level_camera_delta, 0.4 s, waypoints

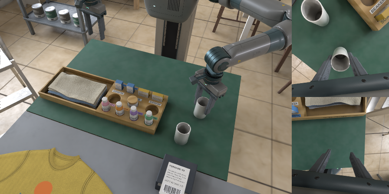R -236 651 974, 0 100 0, -84 0 54, 66. L 255 749 597, 0 100 0, -54 0 84, 54. Camera 1579, 1 76 65, 100 -2 0

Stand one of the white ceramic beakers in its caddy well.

R500500500 L496433502500500500495
